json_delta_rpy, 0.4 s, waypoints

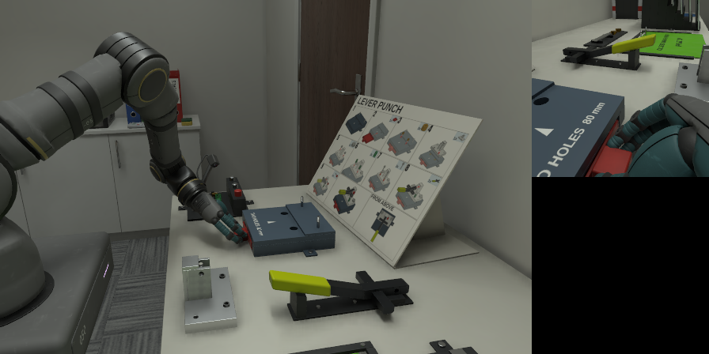R 416 261 20, 71 -1 -70, -1 -100 0, 23, tips 12 22 104, 17 56 105, 4 57 105. Base. Camera 329 -493 385, 18 93 -31, 98 -19 -1

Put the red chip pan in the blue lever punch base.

{"arm": {"position": {"x": 4.6, "y": -0.1, "z": 0.6}, "rotation": {"roll": 0.1, "pitch": -0.5, "yaw": 0.5}, "grip": 0.20, "thumb": {"thumb_x": 0.0, "thumb_y": -1.4, "thumb_z": 0.1}, "index": {"index_x": -0.1, "index_y": 0.8, "index_z": -0.1}, "middle": {"middle_x": -0.4, "middle_y": -0.5, "middle_z": 0.9}}}
